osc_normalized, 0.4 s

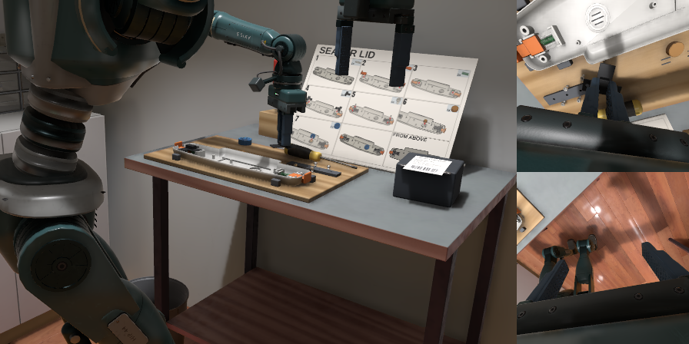R 347 -332 289, 0 0 -100, 0 -100 0, 110. L 483 79 77, 0 0 -100, 17 99 0, 12. Base. Camera -222 -956 384, 50 81 -30, 86 -51 4

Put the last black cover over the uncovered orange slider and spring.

[0.000, 0.000, 0.000, 0.000, 0.000, 0.000, -1.00, -0.117, -0.218, -0.005, 0.004, 0.000, -0.814, 1.00, 0.000, 0.000, 0.000]
